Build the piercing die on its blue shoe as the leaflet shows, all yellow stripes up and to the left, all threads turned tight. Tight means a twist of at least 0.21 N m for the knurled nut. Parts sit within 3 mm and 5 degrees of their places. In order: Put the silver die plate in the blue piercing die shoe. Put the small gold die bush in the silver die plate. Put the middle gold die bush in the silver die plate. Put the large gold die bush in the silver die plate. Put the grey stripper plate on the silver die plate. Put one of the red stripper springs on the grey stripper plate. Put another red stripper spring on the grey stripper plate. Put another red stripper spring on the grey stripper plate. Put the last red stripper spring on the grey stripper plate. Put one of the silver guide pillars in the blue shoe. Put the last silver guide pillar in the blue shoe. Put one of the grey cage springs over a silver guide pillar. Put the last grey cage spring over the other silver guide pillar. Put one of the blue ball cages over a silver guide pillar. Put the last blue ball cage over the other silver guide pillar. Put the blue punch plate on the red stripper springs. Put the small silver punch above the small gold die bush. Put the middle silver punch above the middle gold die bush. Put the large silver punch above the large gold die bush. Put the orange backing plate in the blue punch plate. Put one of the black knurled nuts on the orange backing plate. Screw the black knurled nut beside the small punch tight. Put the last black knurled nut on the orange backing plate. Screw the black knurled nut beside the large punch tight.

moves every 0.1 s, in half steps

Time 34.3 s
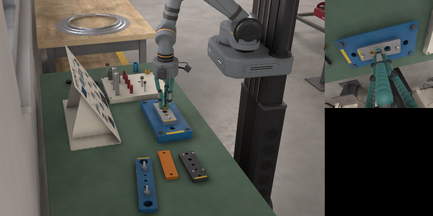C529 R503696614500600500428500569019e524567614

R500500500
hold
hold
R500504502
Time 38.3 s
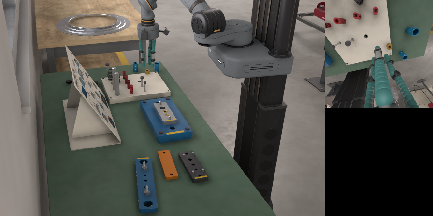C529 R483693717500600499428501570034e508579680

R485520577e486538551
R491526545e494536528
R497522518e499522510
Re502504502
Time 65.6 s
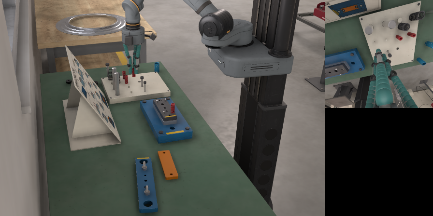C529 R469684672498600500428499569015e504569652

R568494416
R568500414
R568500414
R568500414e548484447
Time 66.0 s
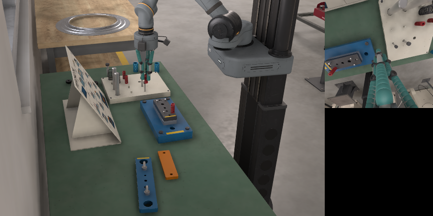C529 R484684654499600500428499569015e514563639

R568498416e550484447
R566498416e544484449
R564504416e539486451
R559508424e535490456
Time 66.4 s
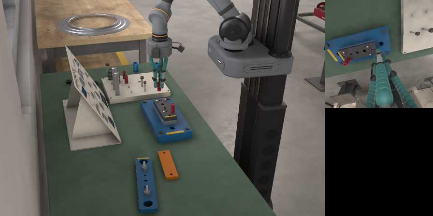C529 R498684635499600500428499569015e525559628

R544514445e522498469
R526518468
R511512487
hold
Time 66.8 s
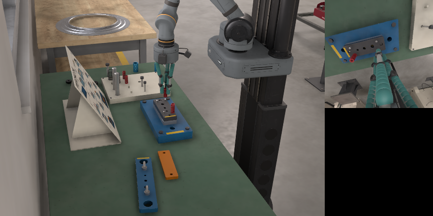C529 R503687629499600500428500569015e527559623

hold
R500500500
R500504500
R500510500
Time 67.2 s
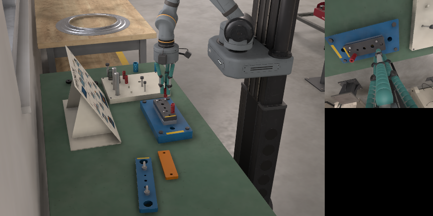C529 R503688629499600499428500569015e527560623

R500510500
R500510500
R500510500
R500510500
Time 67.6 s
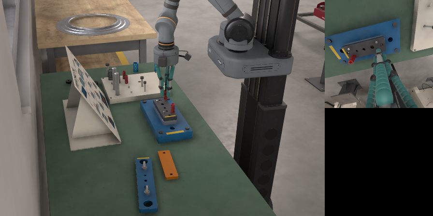C529 R503690629499600499428500569015e525561624

R500510500
R500510500
R500510500
R500508500
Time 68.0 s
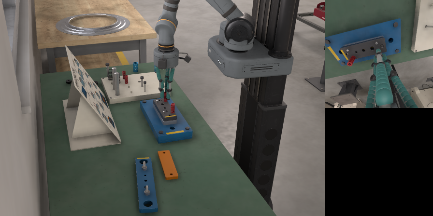C529 R503692629499600499428500569015e524563624

hold
R500502500
hold
hold
R500500500500500498510
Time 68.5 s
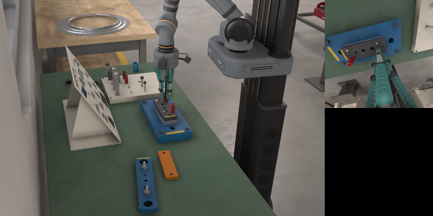C529 R503693629499600500428500569015e523563624

hold
hold
hold
R502498500
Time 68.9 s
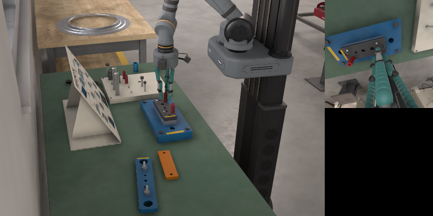C529 R503693629500600500428500569025e523564624

R500482500
R500464502
R496448506500498500500
R489442515
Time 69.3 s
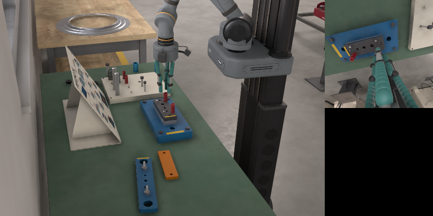C529 R503684630500600500427500569025e528558623

R469456542500496500500
R449476571500494500500
R438492588500492500500
R436502592500490500500
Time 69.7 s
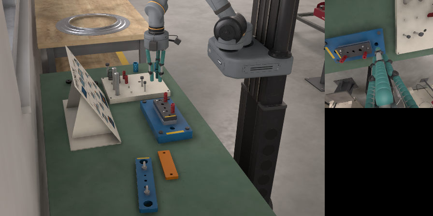C529 R492679645500600500424500565025e525557630

R438504590500490500500
R438504590500490500500
R436504592500490500500
R436504592500490502500e456532555
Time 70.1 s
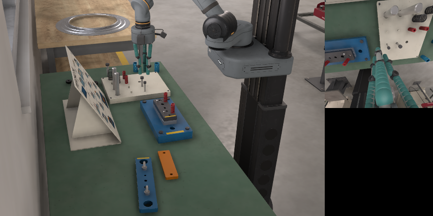C529 R478680665501600499419501559025e513562643

R438504592502490502500
R440504590502490502500
R436508590500490502500
R436514590500490502500
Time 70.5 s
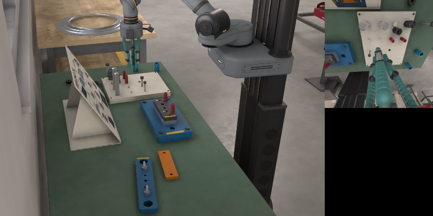C529 R465681685501600499415502552025e502569657

R444532580502492502500
R456548563502494504500
R473550536502496504500
R489540515
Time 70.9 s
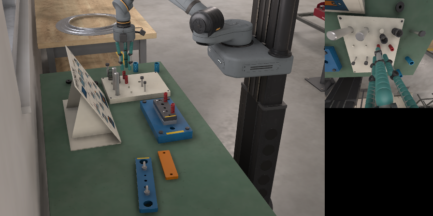C529 R457691697501600499413501548025e493580669

R498522502502498502500
hold
R500500498
hold
R500502500
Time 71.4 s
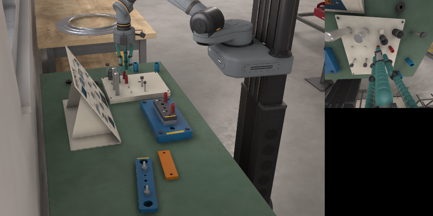C529 R457692697500600500412500548025e492581669

R500512500
R500524500
R500536500
R500544500
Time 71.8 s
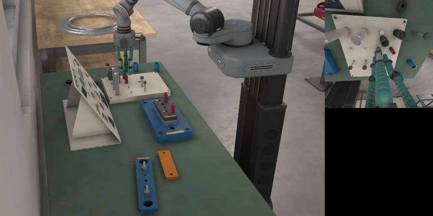C529 R457697697500600500412500548025e491585670

R498538500
R500528500500500502487
R502518500e502514502
R500508500500500500500e502514496
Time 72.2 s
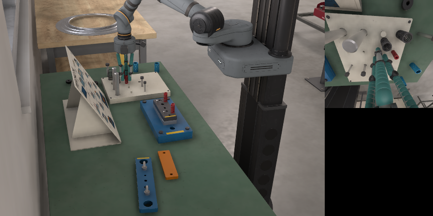C529 R457704697500600500412500548021e490589671

Re500508496
hold
R500502500500500500495
R500500500500500500495
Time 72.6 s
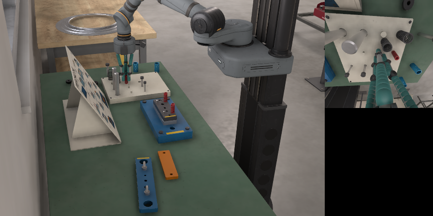C529 R457704697500600500412500548015e490590671

hold
hold
R500488500
R500474500
R500450498
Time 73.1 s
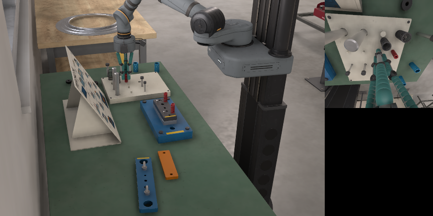C529 R457701697500600500412500548015e491588670

R502430494500502500500
R514426473
R528436446498504500500
R537458422500506498500
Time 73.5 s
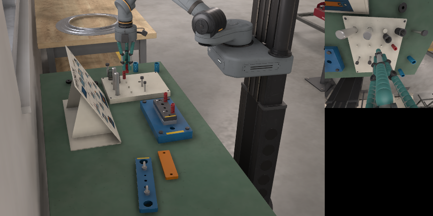C529 R459687691499600500413499550015e497576663

R544480407500508498500
R547494401500508498500
R547498403498508498500
R547500403498508498500
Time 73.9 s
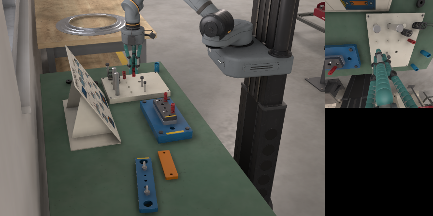C529 R469684670499600500416499555015e505568649

R549500403498508498500
R549498403500508498500e539484434
R547498403500508498500e538484436
R547498403500508498500e536484438
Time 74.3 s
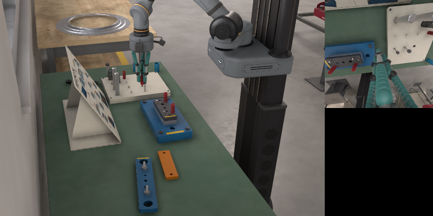C529 R479684649499600500420499560015e513564635

R547498403498508498500e536484440
R547500403498508498500e536488440
R547500403498508500500e536488442
R549498403500506500500e538490440
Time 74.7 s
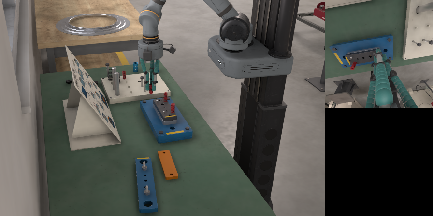C529 R489684628500600500424500565015e522561622

R547498403500506500500e538494440
R545504405498506498500e536498444
R542508413498506498500
R530514438
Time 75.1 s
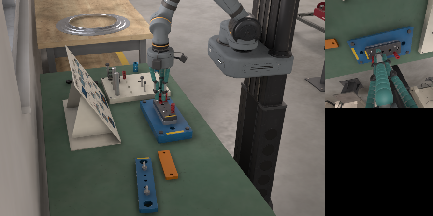C529 R499684607500600500427500568015e530560609

R518518465498502500500
R507512486
hold
R500500500
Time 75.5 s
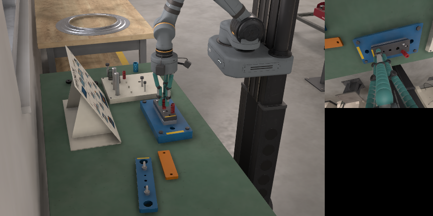C529 R502687602500600499428501569015e530562606

hold
hold
R500504500
R500508500
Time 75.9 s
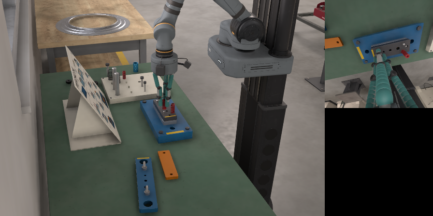C529 R502687602500600499428501569015e530562606

R498510500
R498510500
R500510500
R500510500
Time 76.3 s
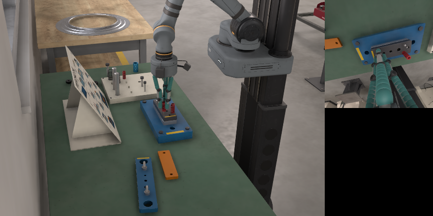C529 R502690602500600499428501569015e528563606

R500510500
R500510500
R500510500
R500510500
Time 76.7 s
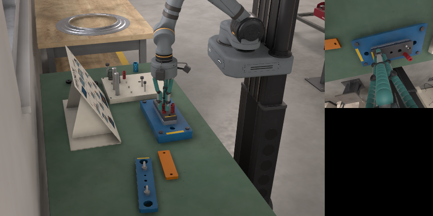C529 R502692602500600499428501569015e527565606

R500506500
hold
hold
R500500500500500500510
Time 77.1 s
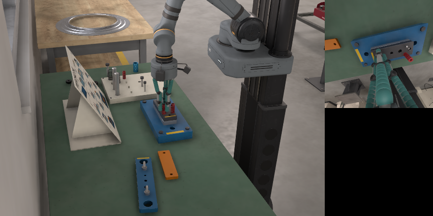C529 R501693602500600499428501569015e526566606

hold
R500500500
hold
R500496500
